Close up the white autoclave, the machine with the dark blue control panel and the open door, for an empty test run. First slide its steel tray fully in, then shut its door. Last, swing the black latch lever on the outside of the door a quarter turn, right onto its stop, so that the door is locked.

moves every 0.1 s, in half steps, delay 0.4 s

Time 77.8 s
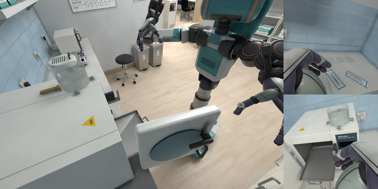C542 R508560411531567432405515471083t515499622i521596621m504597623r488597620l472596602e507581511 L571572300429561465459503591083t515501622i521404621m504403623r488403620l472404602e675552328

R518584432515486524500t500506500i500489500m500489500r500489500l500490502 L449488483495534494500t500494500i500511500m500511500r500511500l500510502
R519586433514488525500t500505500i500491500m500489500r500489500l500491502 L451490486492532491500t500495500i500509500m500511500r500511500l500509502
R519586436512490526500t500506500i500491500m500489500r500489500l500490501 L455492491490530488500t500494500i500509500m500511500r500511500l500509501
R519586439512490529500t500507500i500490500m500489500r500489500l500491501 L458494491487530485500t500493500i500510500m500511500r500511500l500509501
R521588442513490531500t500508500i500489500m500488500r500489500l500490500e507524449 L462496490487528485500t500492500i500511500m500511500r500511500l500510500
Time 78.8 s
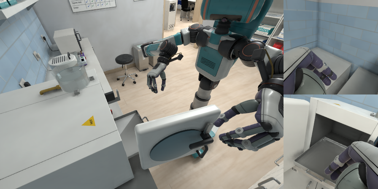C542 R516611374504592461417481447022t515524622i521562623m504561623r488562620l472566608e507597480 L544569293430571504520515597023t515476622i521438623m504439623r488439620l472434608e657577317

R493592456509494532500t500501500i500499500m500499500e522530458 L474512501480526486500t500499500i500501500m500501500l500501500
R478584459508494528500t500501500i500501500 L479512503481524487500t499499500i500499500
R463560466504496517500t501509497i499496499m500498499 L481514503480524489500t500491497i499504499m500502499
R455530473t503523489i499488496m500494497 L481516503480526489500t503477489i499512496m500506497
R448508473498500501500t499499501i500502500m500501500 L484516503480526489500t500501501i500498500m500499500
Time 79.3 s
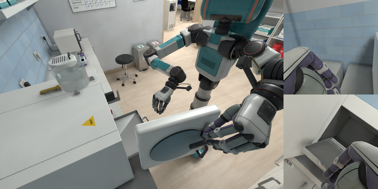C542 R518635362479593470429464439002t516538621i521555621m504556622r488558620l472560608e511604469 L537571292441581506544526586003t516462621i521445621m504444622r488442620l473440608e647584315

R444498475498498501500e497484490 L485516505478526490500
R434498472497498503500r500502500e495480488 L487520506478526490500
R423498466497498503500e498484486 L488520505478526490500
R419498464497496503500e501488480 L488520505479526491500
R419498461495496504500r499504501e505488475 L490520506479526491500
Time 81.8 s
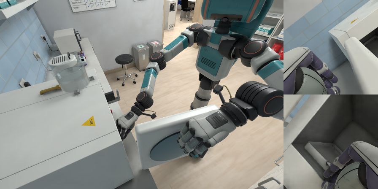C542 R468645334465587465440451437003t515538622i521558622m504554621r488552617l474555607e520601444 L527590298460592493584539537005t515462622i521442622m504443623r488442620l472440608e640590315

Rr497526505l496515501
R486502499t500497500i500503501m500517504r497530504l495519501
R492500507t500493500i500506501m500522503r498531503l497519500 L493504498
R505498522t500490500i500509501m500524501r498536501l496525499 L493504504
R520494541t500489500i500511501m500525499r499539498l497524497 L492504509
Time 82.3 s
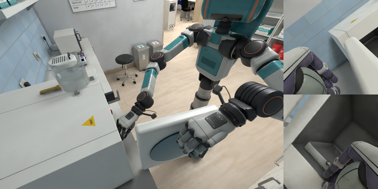C542 R468645334465587465440451437004t515538622i521558622m504556622r488554618l474557607e520601444 L526590298460591493584539537005t515462622i521442622m504443623r488442620l472440608e640591315

R534488563t500489500i500512500m500520497r500531497l497524496e461496581 L493502514
R545484580502496499500t500489500i500511500m500503499r500528494l500508498e461494592 L496502520
R549486590502496499500t501488500i500511500r500505497l501499500 L497502524
R545488596503496500500t501488500i500511499m500497500r500491501l502498501 L497502527
R537488598t500488500i500511499m500503500l501502499 L493502532498498501500
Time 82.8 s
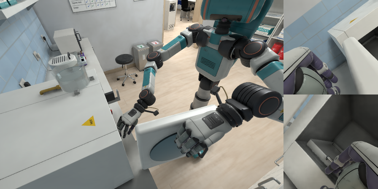C542 R473645343466588466440452436038t514525622i521571624m504587623r487592620l471586605e514602457 L525591300461592493584539538005t515462622i521442622m504443623r488442620l472440608e639591315

R527488601503496497500t500488500i500511499m500508500r500495502l500506498e486488600 L490500540497496503500
R517486602t500488500i500511498m500510500r500503501l500507497e490480601 L486500549496492501500
R511484604502498499500t500489500i500510498m500511500r500507501l500508497e497480600 L481500561496490501500
R504486605502498499500t500489500i500510498m500511500r500510501l500508496e504478605 L472500566494490502500
R498486605503498500500t500490500i500509498m500510500l499507496e511476604 L464500565493490504500
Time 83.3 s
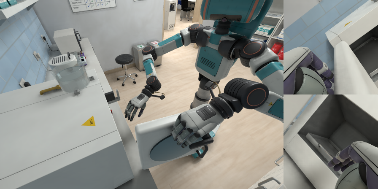C542 R483641368467588466442453434066t515507622i521588623m504588623r487591619l472590604e508602484 L523592307460591491583540538005t514462622i521442622m504443623r488442620l472440608e638593316

R491486603503498500500e517472602 L456498559494490505500
R485486602502496499500r500503500e524470601 L452498555495490504500
R480484599r500503500e530468599 L447498549494488502500
R476484597500498500500e535468589 L440500541493488504500
R472488587e534468576 L437500534494490505500
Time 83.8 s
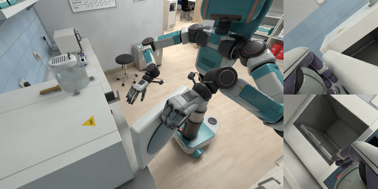C542 R483637396467588466444453432093t515491622i521602619m504604623r487603620l472601599e509596512 L515592323458589483578545544005t515462622i521442622m504443623r488442620l472440608e623599318

R473490573502498499500 L436500526495490504500
R479492555 L438500517494490502500
R483494538 L441500508494490502500
R490494522 L447500503495492504500
L455500499495494504500
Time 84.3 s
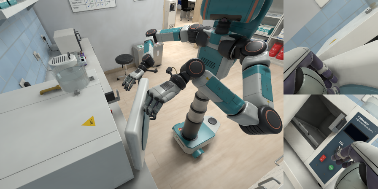C542 R476634421468589466445454430093t515490622i521603619m504605623r487606620l471601599e518587535 L498592334458587474571549550005t515462622i521442622m504443623r488442620l472440608e600604325

L463500497495494504500
L470498496497494503500
L476498494
L482500494498498501500
L485500495
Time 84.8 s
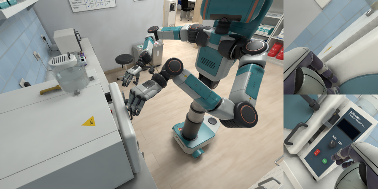C542 R474633427469589466445454430093t515490622i521603619m504605623r487606620l471601599e521585539 L485592334458585468567553553005t515462622i521442622m504443623r488442620l472440608e589604331

L482502492m500497501
L483502493500500500500i501494502m500494503
Li501491502m500489504
Li501489503m499487505
Li501487503m499485506
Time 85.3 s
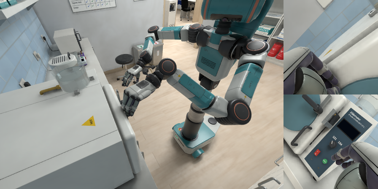C542 R474632427468589466445454430093t515490622i521603619m504605623r487606620l471601599e521585539 L480591333458584465564555554000t515462622i521449620m504450619r488442620l472440608e584603334

Li501485504m499483507
Li501484504m500481507
Li501483504m500480506
R493504498 Li501482504m500480506
R490506498 L485504495i502481504m500479505
Li502481503m500479505
Li502480503m500478505
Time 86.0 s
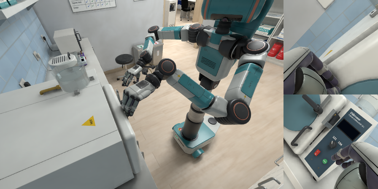C542 R474632427468589466445454430093t515490622i521603619m504605623r487606620l471601599e521585539 L480591333457583464563555554000t515463622i521448620m504449621r488442620l472440608e584603334

Li502479503m500477505
Li502479503m500477505
L488506495499502498500i502478503m500477505
L497508497498502501500m500476505
L506520500494504508500i502482503m500478505
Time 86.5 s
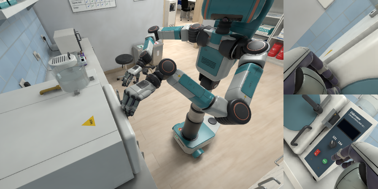C542 R474633427468589466445454430093t515490622i521603619m504605623r487606620l471601599e520586538 L480591333457583464563555554001t515463622i521447621m504446621r488442620l472440608e584603334

L515536503489506515500i501487502m500483504
L517558504484506522500i501493501m499487503e556544489
L514570504480506525500i500502500m499495502e559552494
L509574508479506528500i499510500m499500501e555558505
R500498500 L505572509479506531500i499511499m500507499e547558515
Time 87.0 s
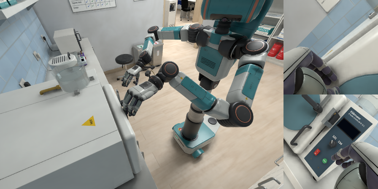C542 R473633427469589466445454430093t515490622i521603619m504605623r487606620l471601599e520586538 L483595334450577461560563549016t515462622i522433622m504430625r488442620l472440608e590608332

L501570510476506531500i499507499m501514497e538554523
L495572512478508530500m501514497e528552529
L490570516479508531500m500510497e513548534
L487568522479506531500m500505498e499542538
L482558526480506525500
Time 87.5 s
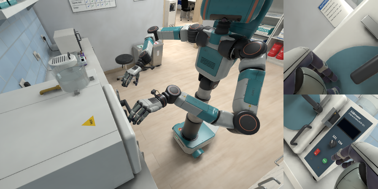C542 R473633426469589466445454430093t515490622i521603619m504605623r487606620l471601599e520586538 L484613336430552450541585531011t515463622i521442622m504432626r488442620l472440608e603623335

L479544531484504519500
L476520534492502512500
L476494537497502505500
L482472528
L492462515
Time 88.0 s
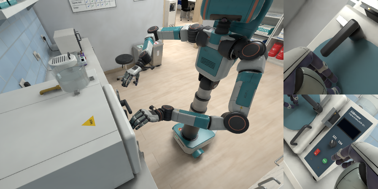C542 R473633426469589466445454430093t515490622i521603619m504605623r487606620l471601599e520586538 L479629342418524448520597513006t515462622i521442622m504442623r488442620l472440608e602633345

L498452504
L500440503
L500438506m500497501
L498440507m500496501e490484488
L495444510e485484492
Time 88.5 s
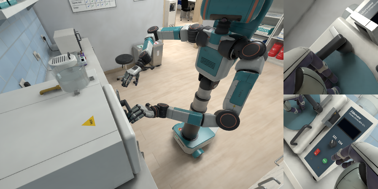C542 R473633426469589466445454430093t515490622i521603619m504605623r487606620l471601599e520586538 L475624348417521448518598511004t515462622i521442622m504445622r488442620l472440608e597634348

L492446515m500499500e483486499
L491456523i500496501m500501500e478490505
R501500502 L488468526
L487478527i501496501
L487486527
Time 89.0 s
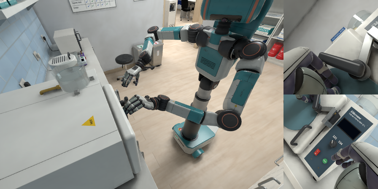C542 R473633426469589466445454430093t515490622i521603619m504605623r487606620l471601599e520586538 L474607350417520448517598511005t515462622i521445621m504441623r488442620l472440608e594630345

L490494525
L493498522i500497500
L493500519
hold
Li501498501
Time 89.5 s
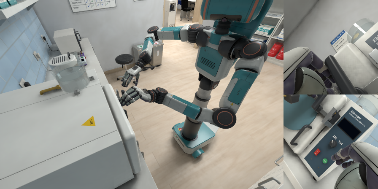C542 R473633426469589466445454430093t515490622i521603619m504605623r487606620l471601599e520586538 L471602355417521448517598511006t515462622i521442622m504442623r488442620l472440608e590629348

Li501498501
Lt500503500i501498501m500498500r500497500l500497500
L503500516t500506500i501495501m500494500r500494500l501495500
L515500514t500509500i501490502m500491500r500492499l500491500
L541502514499502496500t500511500i502485502m500489500r500490500l500489500
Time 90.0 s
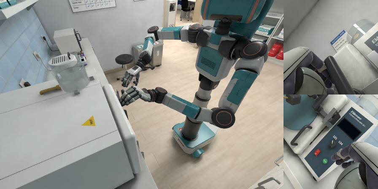C542 R473633426469589467445454430093t515490622i521603619m504605623r487606620l471601599e520586538 L471602356417520449517598512005t515462622i520443621m504442623r488442620l472440608e589629349

L571504515500508494500t500512500i502482502m500489500r500490500l500490500e558506466
L592508508503516492500t500512500i501484500m500489500r500489500l500490499e582498448
L601508513505524488500t500512500i499489500m500489500r500488500l500490498e599488441
L599508520505526488500t500511500i498492499m500489500r500488500l500489498e599480444
L588506522504526489500t500511500i499492499m500489500r500488500l500489497e589472450
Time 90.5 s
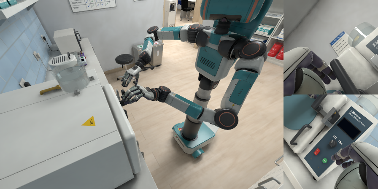C542 R473633427469589466445454430093t515490622i521603619m504605623r487606620l471601599e520586538 L480602358415522452519597511031t515475622i522428624m504430623r487430620l472428608e597630344

L564508516503520492500t500511500i500491499m500489500r500489500l500490497e568474465
L542504509503512495500t500512500i500490499m500489500r500489500l500492497
L522502504502506496500t500512500i500490498m500489500r500491500l500492497
L508502503t500512500i500490498m500489500r500492500l500492496
L504500505t500511499i500491497m500489499r500491500l500492496
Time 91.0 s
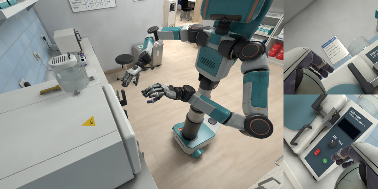C542 R473633426469589466445454430093t515490622i521603619m504605623r487606620l471601599e520586538 L503604364410533472531595509065t515492622i521412623m504413623r487412620l472412605e621625331

L504500502m500493500l499494497
L500500497t500504500m500496500
L499500496t500501500r500497500
L500498497
hold
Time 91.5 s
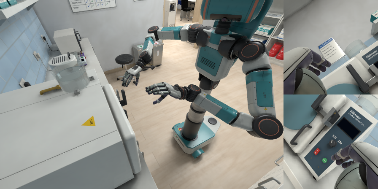C542 R473633427469589466445454430093t515490622i521603619m504605623r487606620l471601599e521586539 L506604365409534475533594509093t515509622i521398619m504396623r487398620l472400599e623624330

R503498503
R498500504 L501498504
L507496505
R501498502
hold
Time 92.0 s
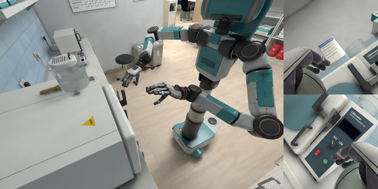C542 R473633426469589466445454430093t515490622i521603619m504605623r487606620l471601599e520586538 L507604364410534475533594509093t515510622i521397619m504395623r487395620l471399599e624624330

L500498500
hold
hold
hold
hold
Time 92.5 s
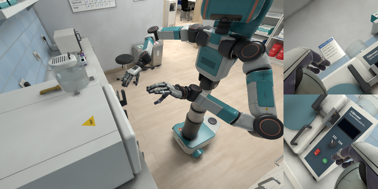C542 R473633426469589466445454430093t515490622i521603619m504605623r487606620l471601599e520586538 L507604365410535475533594509093t515510622i521397619m504395623r487395620l471399599e624623330

hold
hold
hold
L500500500
hold
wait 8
